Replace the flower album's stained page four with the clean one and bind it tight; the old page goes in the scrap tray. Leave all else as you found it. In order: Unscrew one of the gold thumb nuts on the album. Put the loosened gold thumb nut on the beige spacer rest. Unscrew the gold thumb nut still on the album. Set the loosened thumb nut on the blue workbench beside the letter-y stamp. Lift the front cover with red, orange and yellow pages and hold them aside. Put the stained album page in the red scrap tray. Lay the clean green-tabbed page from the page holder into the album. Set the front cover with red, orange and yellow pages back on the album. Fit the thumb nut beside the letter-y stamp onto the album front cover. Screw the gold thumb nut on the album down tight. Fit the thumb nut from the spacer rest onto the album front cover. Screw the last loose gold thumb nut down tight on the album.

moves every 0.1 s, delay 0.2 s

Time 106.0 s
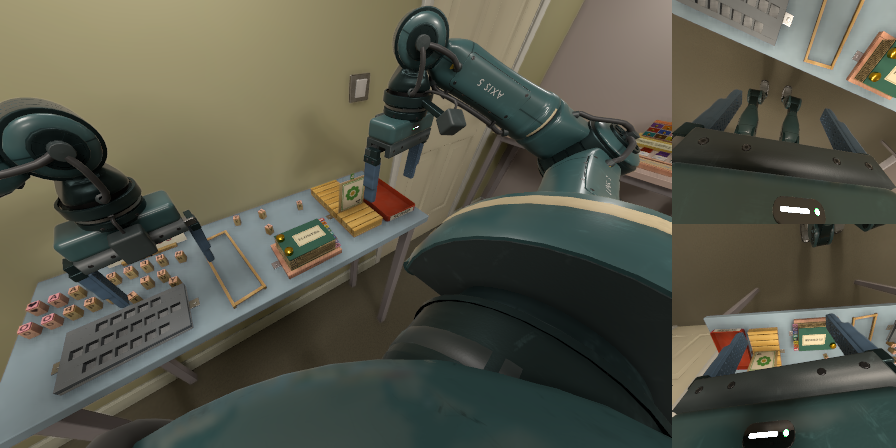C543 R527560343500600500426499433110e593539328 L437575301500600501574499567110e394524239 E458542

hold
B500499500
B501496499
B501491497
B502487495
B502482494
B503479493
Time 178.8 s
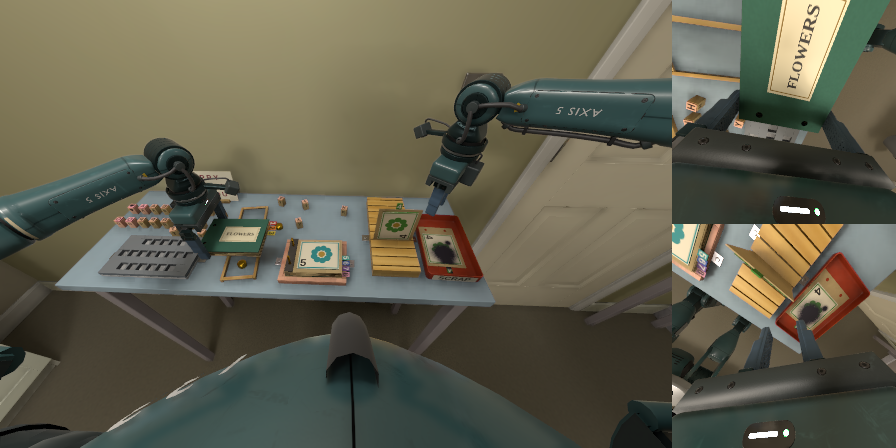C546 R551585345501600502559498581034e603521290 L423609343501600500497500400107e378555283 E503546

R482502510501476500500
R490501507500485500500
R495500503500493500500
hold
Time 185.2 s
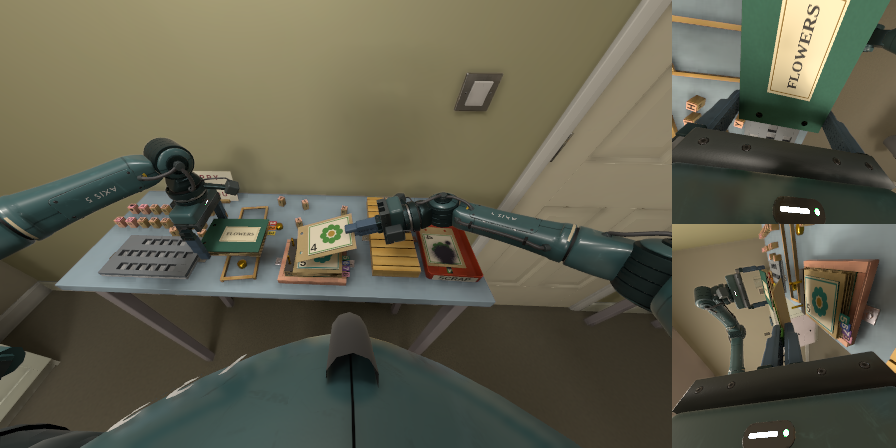C546 R503602341404527498527596506004e604566287 L423609343501600500497500400107e378555283 E503546

R499502499498502502500
R499501500
hold
hold
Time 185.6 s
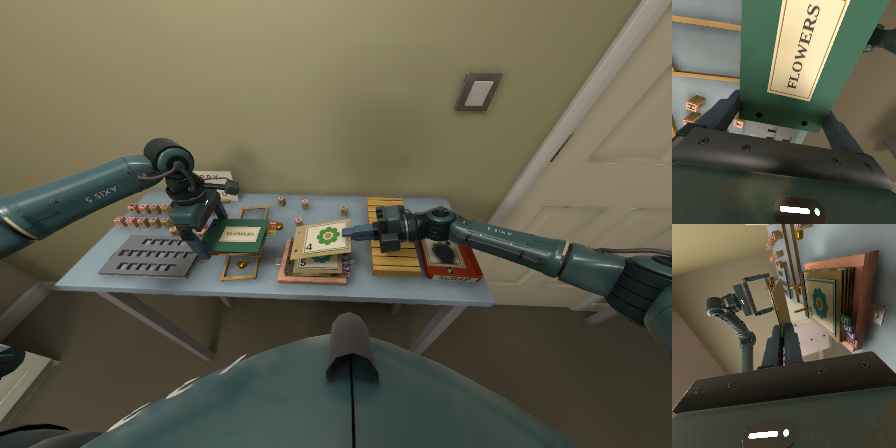C546 R501604340402521504521598499004e604570284 L423609343501600500497500400107e378555283 E503546

hold
R499501500
R498502501
R496504502
R495506502
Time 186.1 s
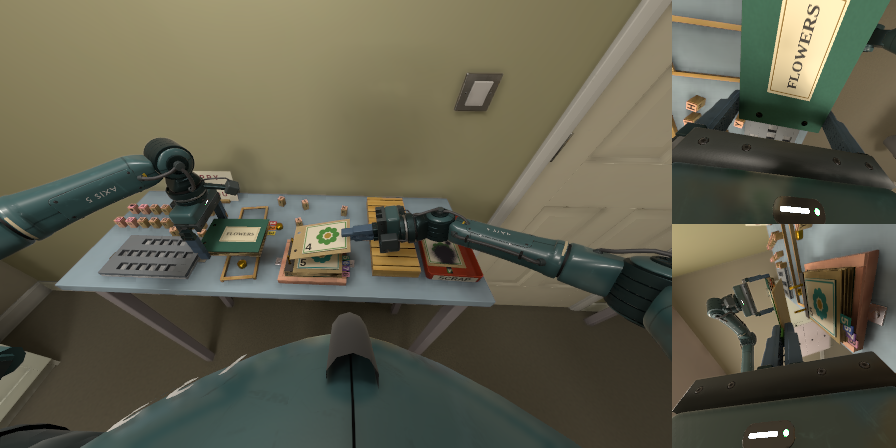C546 R501604340402521504521598499004e604571284 L423609343501600500497500400107e378555283 E503546

R493507503
R492508503
R492509504
R493508503
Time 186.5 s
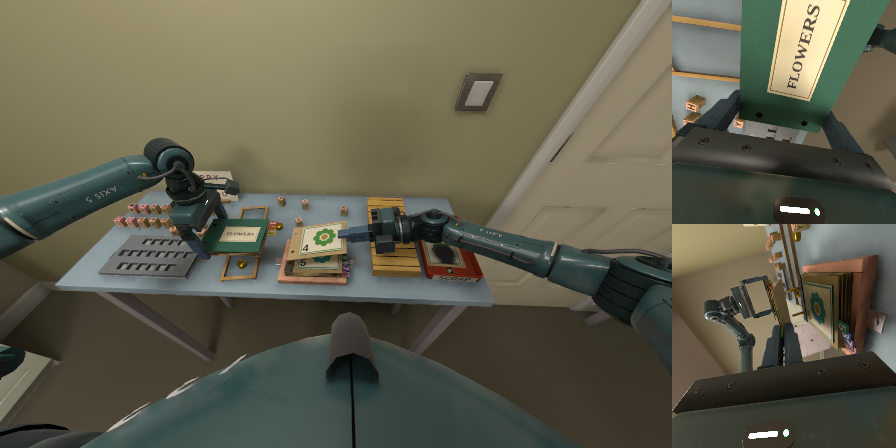C546 R499607341402521504521598498004e602572286 L423609343501600500497500400107e378555283 E503546

R495506503
R496504502
R497503501
R499503501
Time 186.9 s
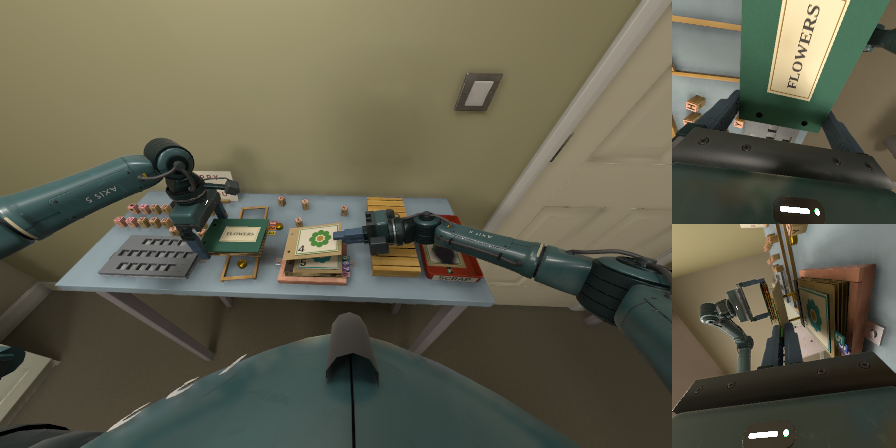C546 R496610343402521504521598499004e599574287 L423609343501600500497500400107e378555283 E503546

R500504500500500499500
R500505500
R500505500
R500505500500500499500
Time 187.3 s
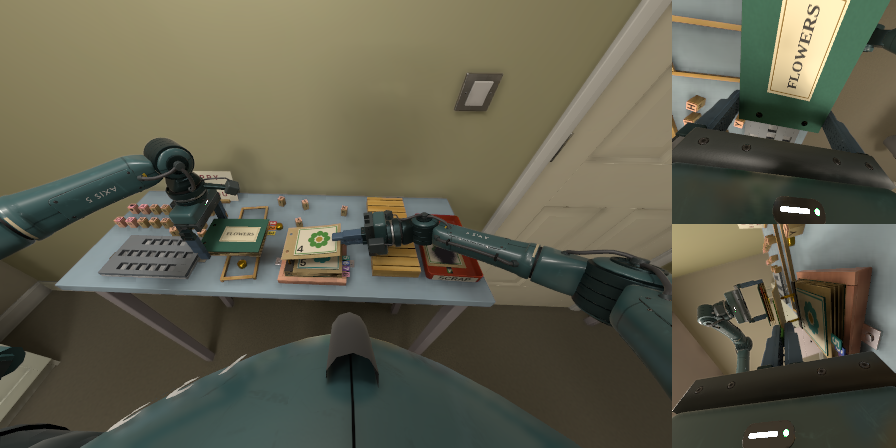C546 R496611343402521504521598498004e598575287 L423609343501600500497500400107e378555283 E503546

R500503500
R500502500
hold
hold
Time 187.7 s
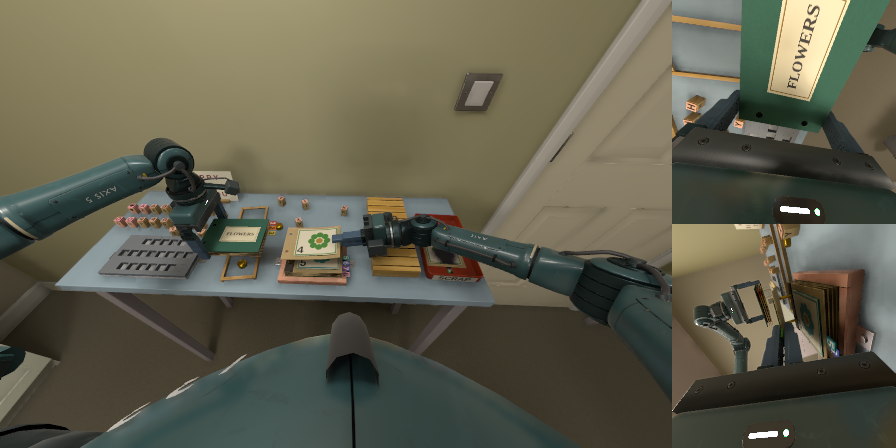C546 R496613343403522504522598498004e597575287 L423609343501600500497500400107e378555283 E503546

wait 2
R500499500
R500496500
R500494500500500501500e501494502
R501493499e502494502
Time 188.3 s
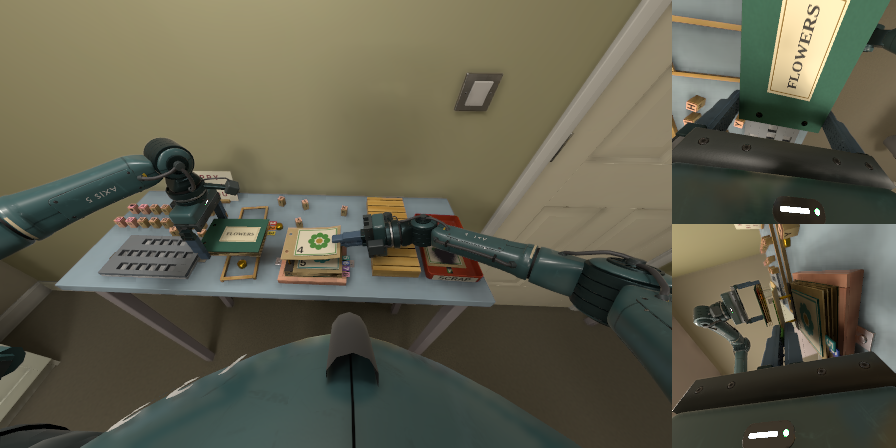C546 R496613343403522504522598498004e597575287 L423609343501600500497500400107e378555283 E503546

R502493499
R503492498
R505491498500500501500
R508491497
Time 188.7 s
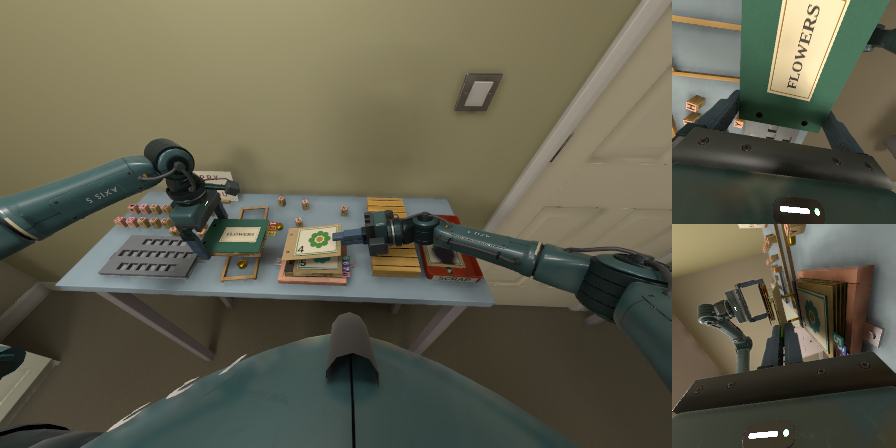C546 R496610343402521504521598498004e598574288 L423609343501600500497500400107e378556283 E503546

R509491496
R509491496
R507492496
R506494497
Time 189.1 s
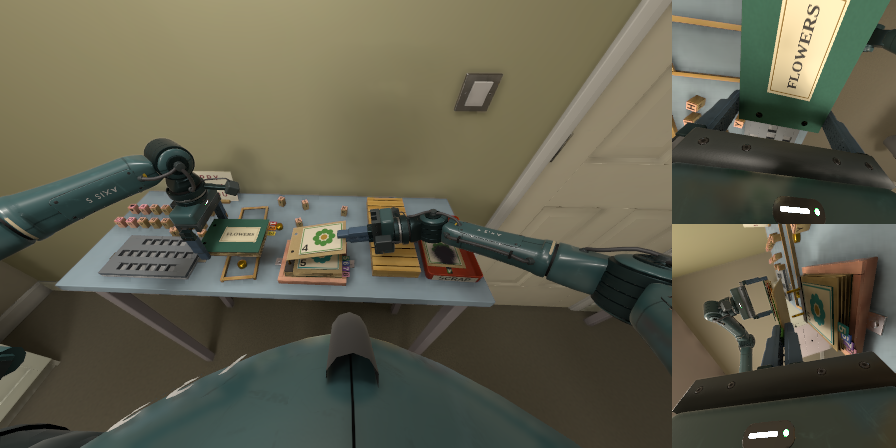C546 R499606341402521504521598499004e601572286 L423609343501600500497500400107e378556283 E503546

R504497498
hold
hold
R500500500
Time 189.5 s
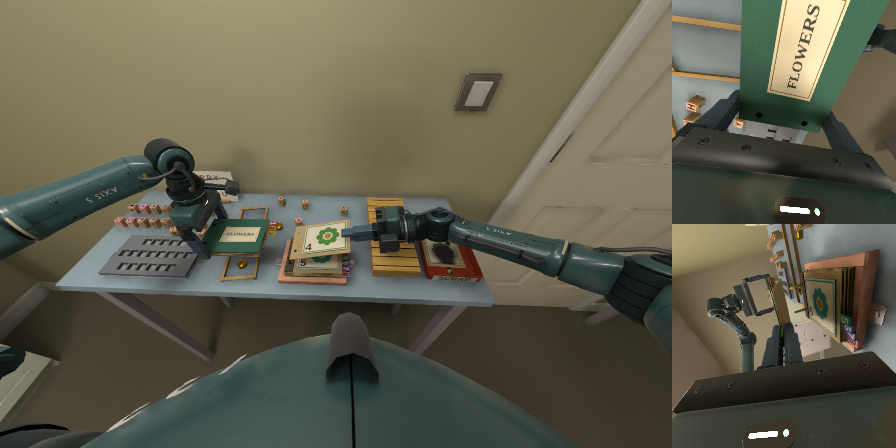C546 R501604340402521504520598499004e604570285 L423609343501600500497500400107e378556283 E503546

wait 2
R499501500
R498502500
R495504500
R493505500
R491506500
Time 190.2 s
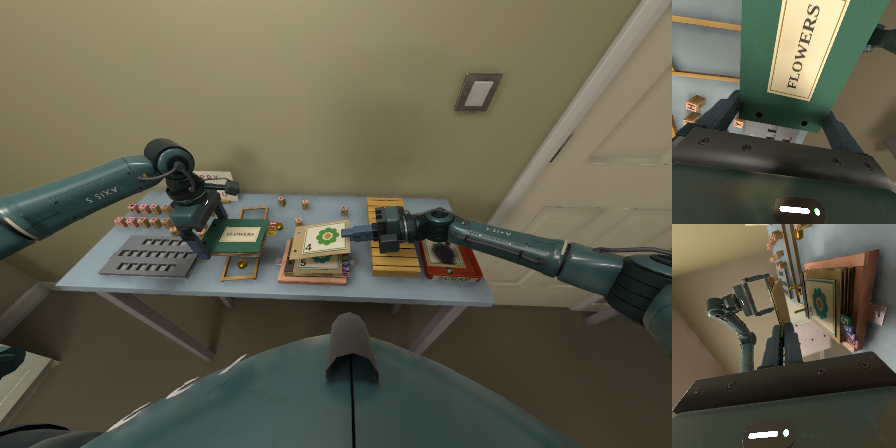C546 R501605340402520504520598499004e604570285 L423609343501600500497500400107e378556283 E503546

R491507500
R492506501
R494504501
R497503500
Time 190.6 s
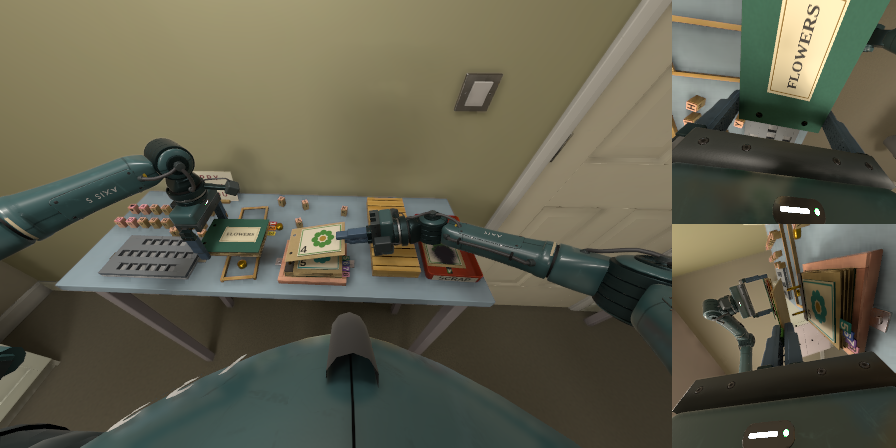C546 R498607340402520504520598498004e601572286 L423609343501600500497500400107e378556283 E503546

R499503500
R500503500
R500504500500500499500
R500505500
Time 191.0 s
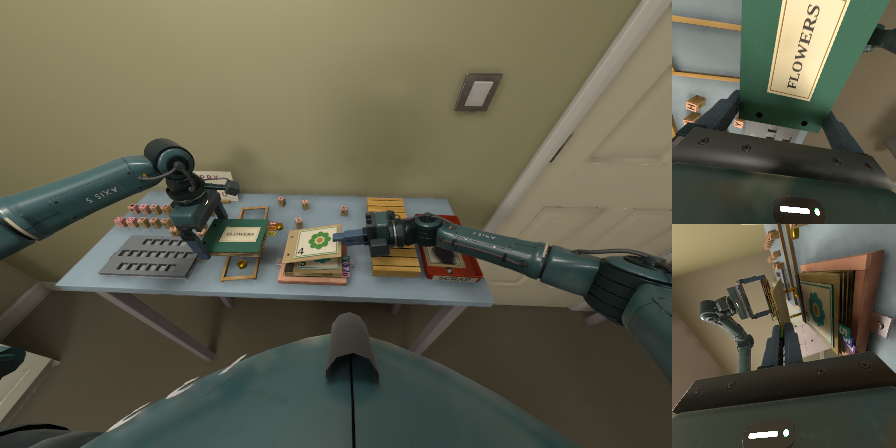C546 R496609340402521504520598498004e600573286 L423609343501600500497500400107e378556283 E503546

R500505500500500499500
R500504500
R500503500
hold
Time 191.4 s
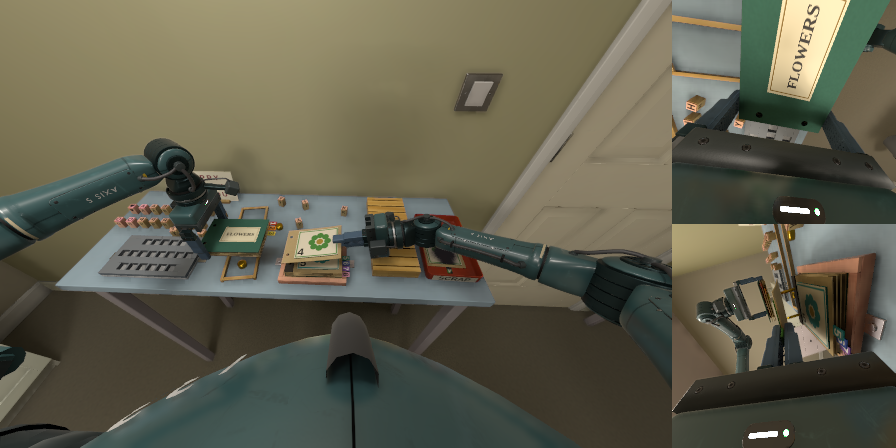C546 R496610340402522504522598498004e600574287 L423609343501600500497500400107e378556283 E503546

hold
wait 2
R500498500
R500497500
R500496500
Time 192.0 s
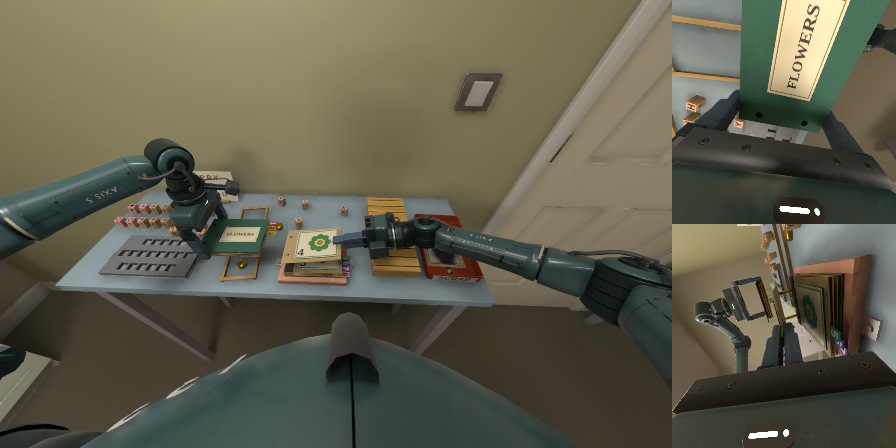C546 R496611340402522504522598498004e599574287 L423609343501600500497500400107e378556283 E503546

R500495500
R501493500500499501500
R502493500
R504493500500500501500
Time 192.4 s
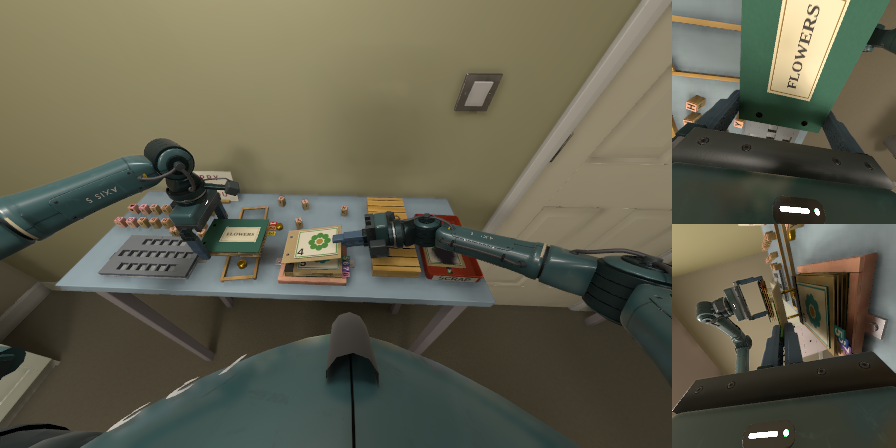C546 R496610340403522504522598499004e600573287 L423609343501600500497500400107e378556283 E503546

R507493499
R509493499
R509493500
R508494500
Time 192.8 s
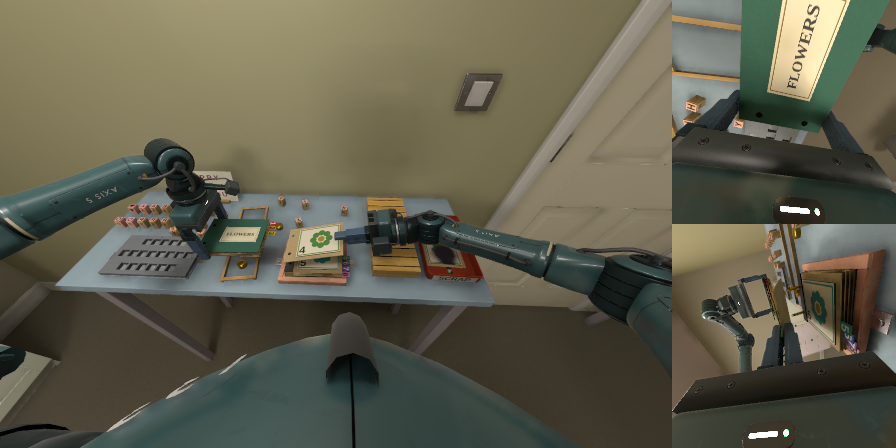C546 R498607340402521504521598499004e601572286 L423609343501600500497500400107e378556283 E503546

R506496500
R503498499
R502500500
hold
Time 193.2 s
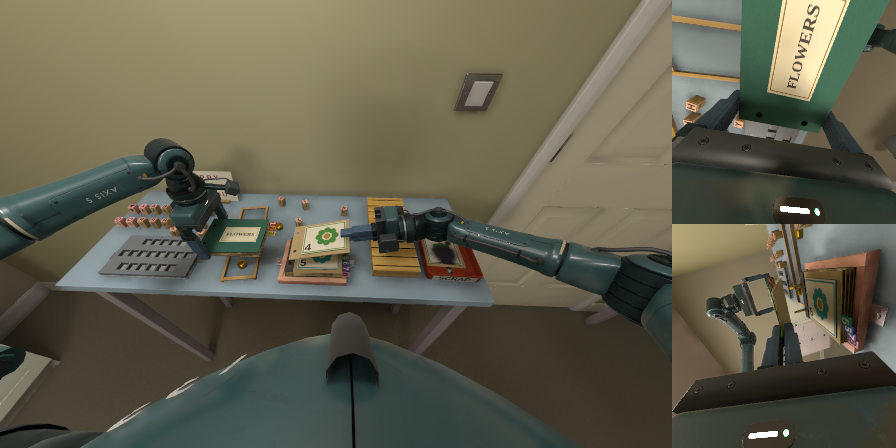C546 R501604340402521504521598499004e604570285 L423609343501600500497500400107e378556283 E503546

hold
hold
R499501500
R497501500
R495503500
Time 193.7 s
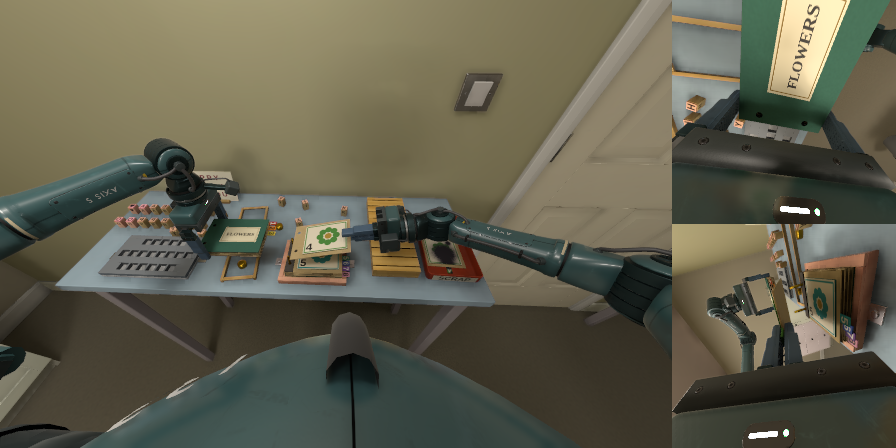C546 R501604340402521504521598499004e604570285 L423609343501600500497500400107e378556283 E503546

R493504500
R491506501
R491505501
R493505501
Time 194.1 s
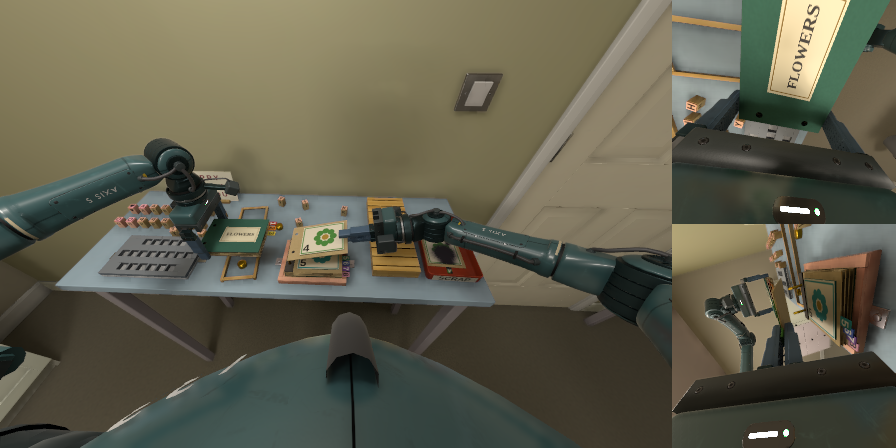C546 R499606340402521504520598499004e603571285 L423609343501600500497500400107e378556283 E503546

R495503501
R497502500
R499502500
R500504500500499499500
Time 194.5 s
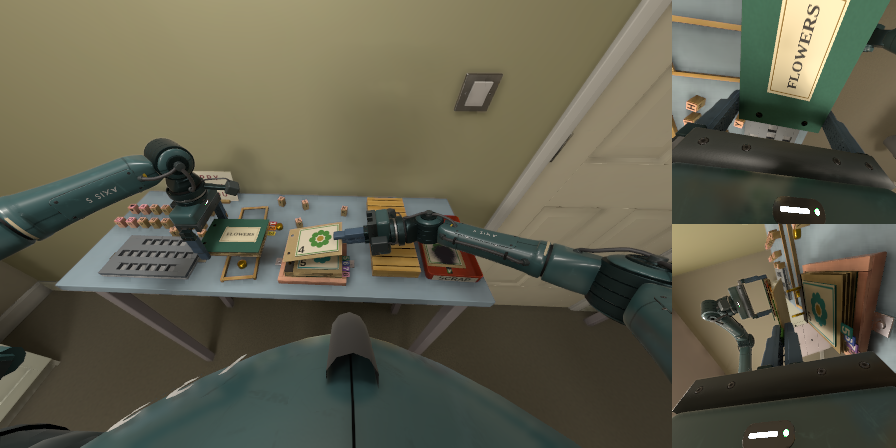C546 R496607341402521504520598499004e600573287 L423609343501600500497500400107e378556283 E503546

R500505500
R499505500
R500505500500500499500
R500503500
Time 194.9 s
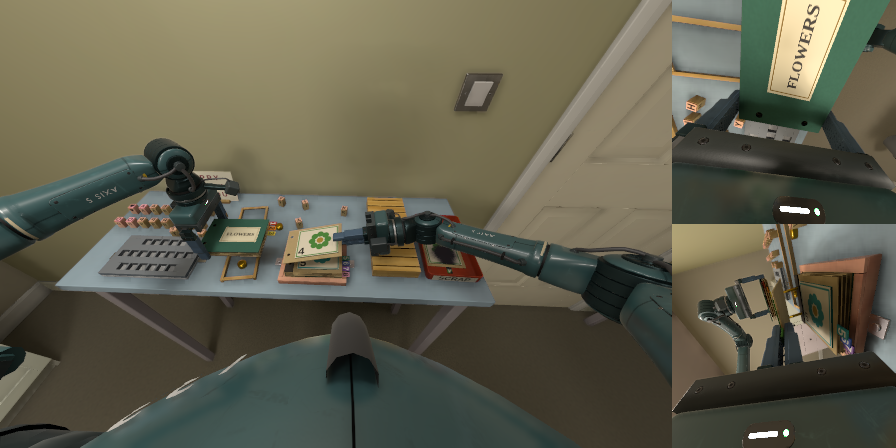C546 R496609341402521503521598499004e600573287 L423609343501600500497500400107e378556283 E503546

R500502500
hold
hold
hold
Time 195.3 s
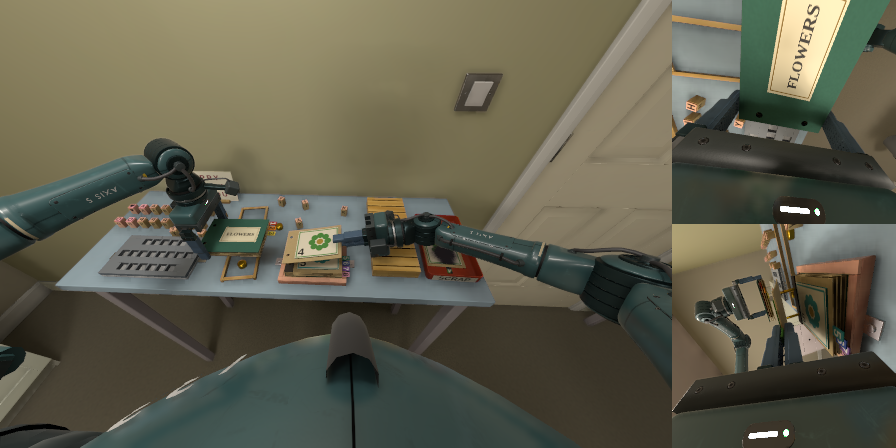C546 R496610341403522503522597499004e599573287 L423609343501600500497500400107e378556283 E503546

hold
R500499500
R500497500
R500496500
R500495500500500501500
R501494500
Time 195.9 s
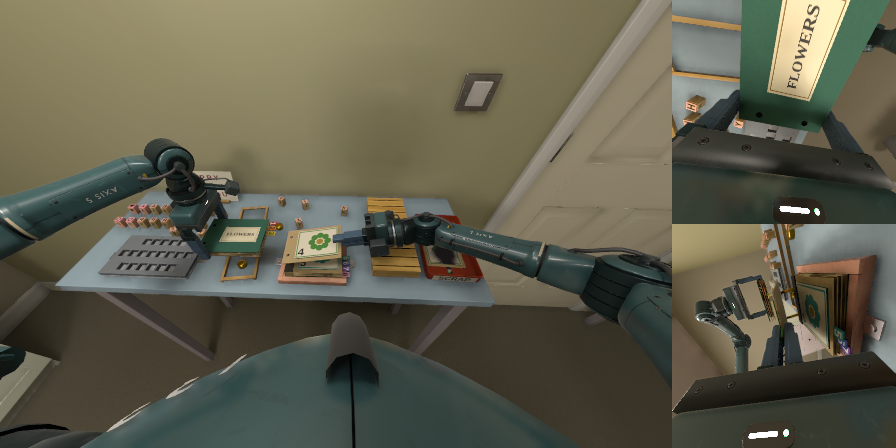C546 R496610341403522503522597499004e599573287 L423609343501600500497500400107e378556283 E503546

R502493500
R504493500500501501500
R506494499
R509495499
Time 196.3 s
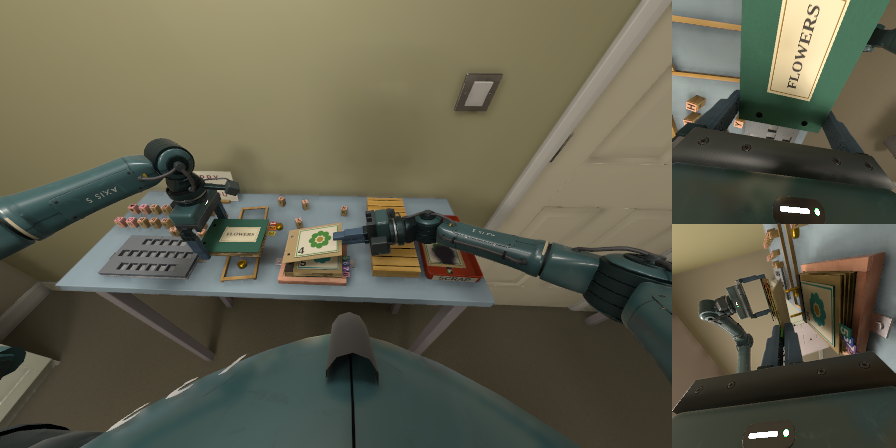C546 R496607341402521503521598499004e600572287 L423609343501600500497500400107e378556283 E503546

R509495499
R508495499
R506497499
R504498500
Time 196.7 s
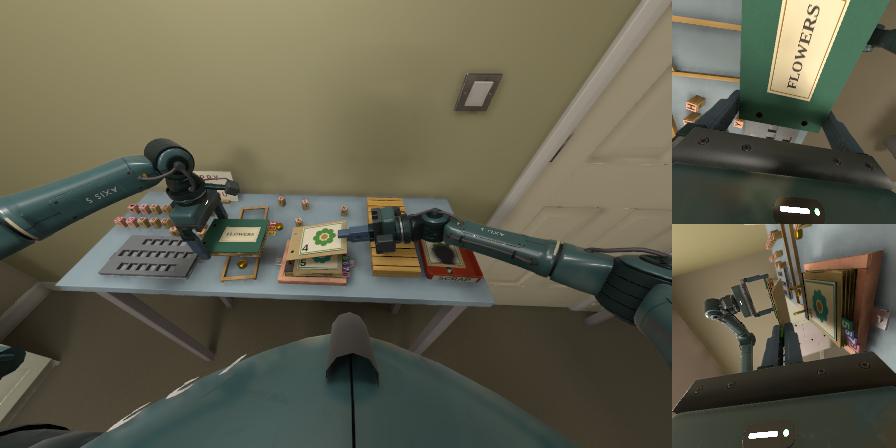C546 R500605340402521504521598499004e603571285 L423609343501600500497500400107e378556283 E503546

hold
hold
hold
R499501500
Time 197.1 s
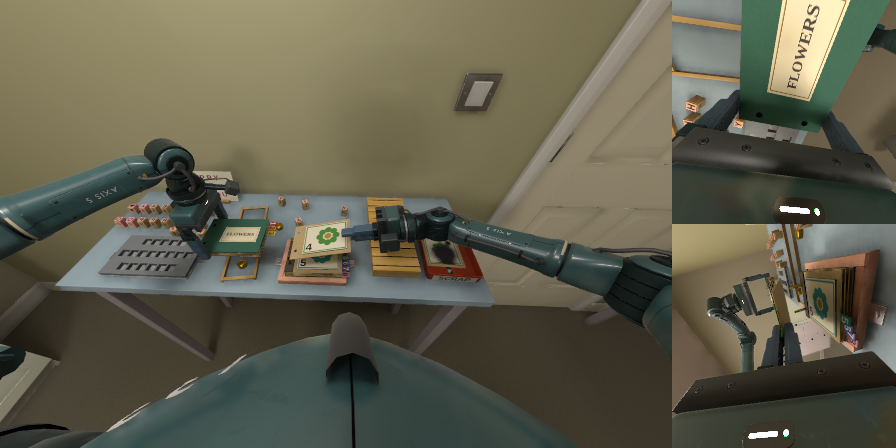C546 R501604340402521504521598499004e604570285 L423609343501600500497500400107e378556283 E503546

R498502500
R495503500
R493504500
R491505499
R491506499
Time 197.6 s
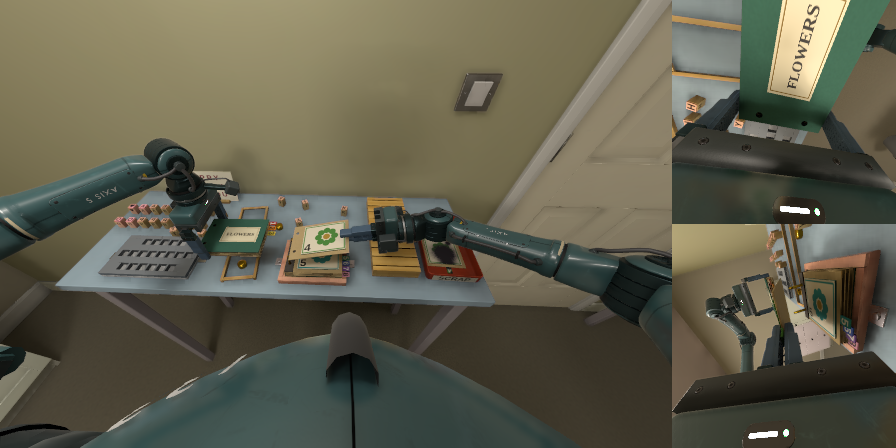C546 R500605340402521504521598499004e603571285 L423609343501600500497500400107e378556283 E503546

R493505500
R495503500
R497502500
R499503500
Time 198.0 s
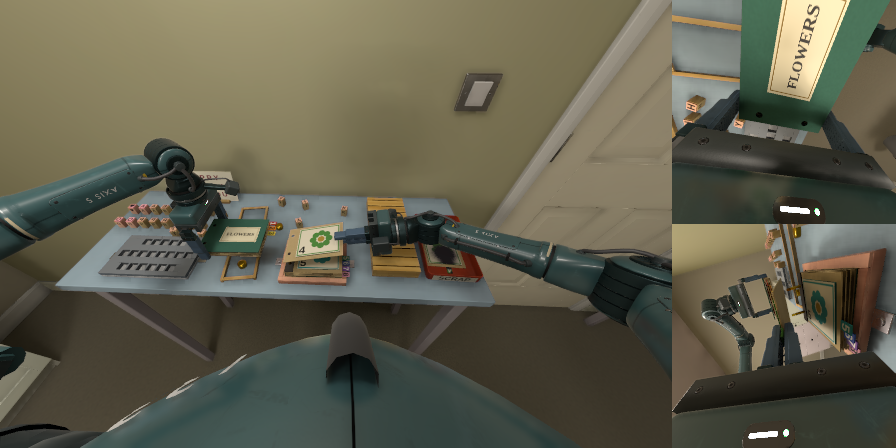C546 R497607340402521504521598499004e601573286 L423609343501600500497500400107e378556283 E503546

R500504500500500499500
R500505500
R500505500
R500505500500500499500
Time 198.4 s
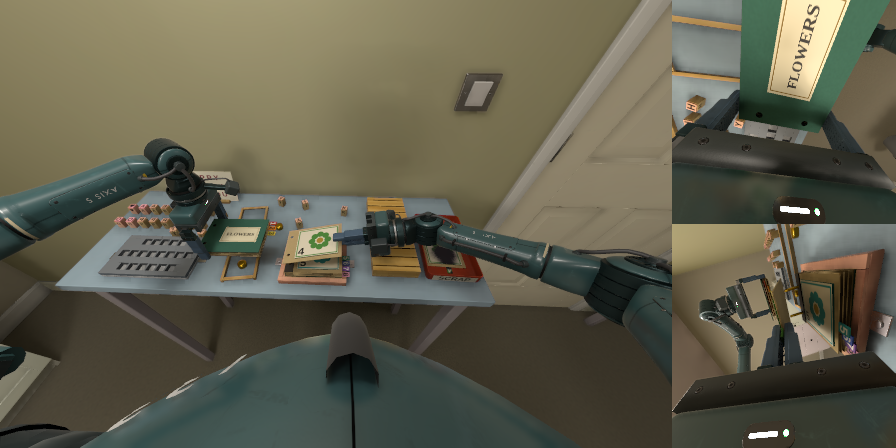C546 R496608340402521504521598499004e600573286 L423609343501600500497500400107e378556283 E503546

R500504500
hold
hold
hold
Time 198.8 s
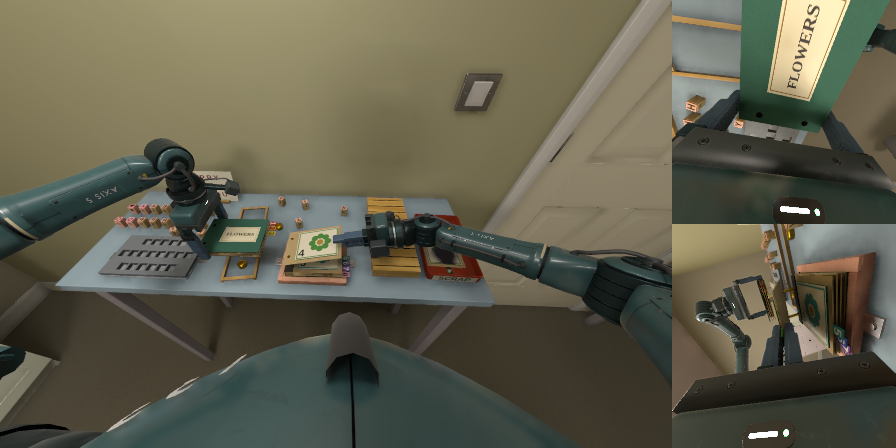C546 R496610340403522504522597499004e600574286 L423609343501600500497500400107e378556283 E503546

hold
R499500500500499499500
R499501500500499498500
R498502500499500495500
R498502500499500494500
R498502500500500492500
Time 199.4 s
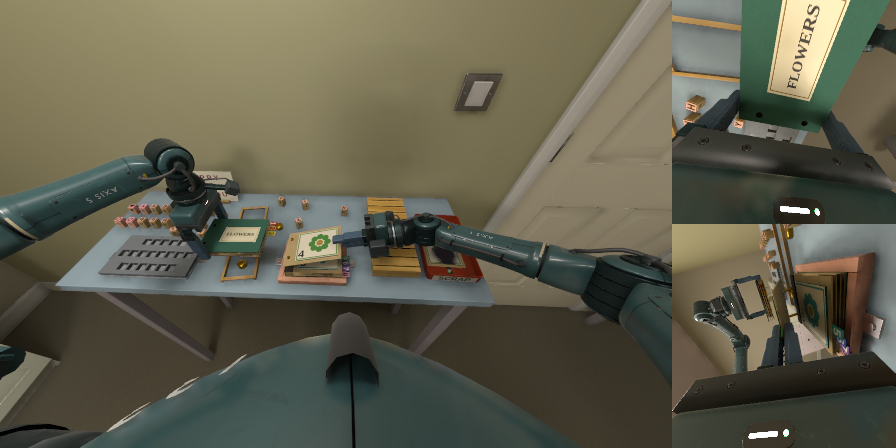C546 R496611340403524503524597499004e599573287 L423609343501600500497500400107e378556283 E503546

R499504500500500491500
R500506500500500490500
R501508500499500490500
R501508499499500490500
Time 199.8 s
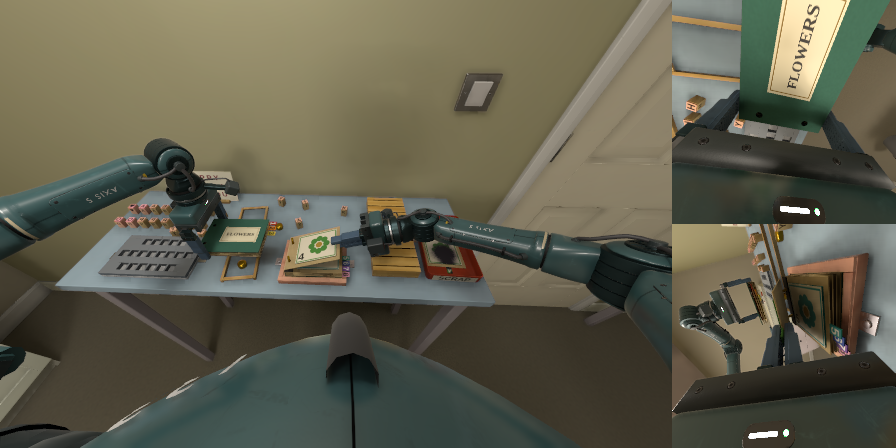C546 R495612340406534503534594498004e599568290 L423609343501600500497500400107e378556283 E503546

R501507500500500491500
R501505500500500493500
R501503500500500496516
hold
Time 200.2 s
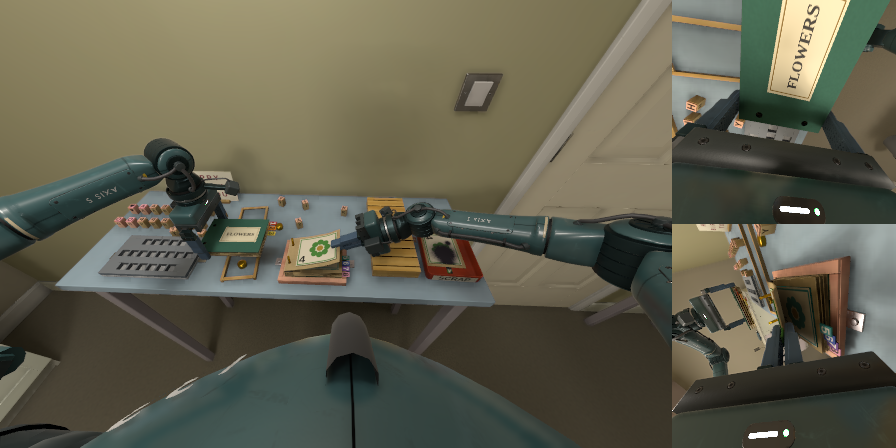C546 R496615340412547503547588497004e598561294 L423609343501600500497500400107e378556283 E503546

hold
R500500500
hold
R503500500
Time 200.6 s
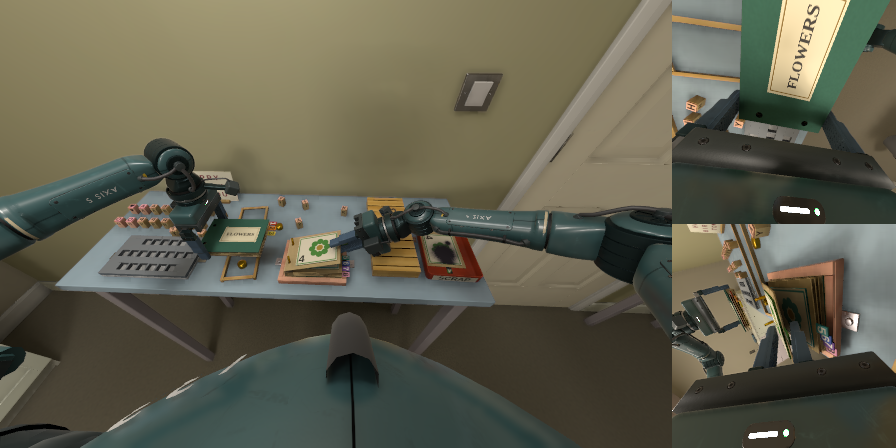C546 R496616340413550503550587497020e598559294 L423609343501600500497500400107e378556283 E503546

R506500500
R511500499e506496497
R515499499
R519499500
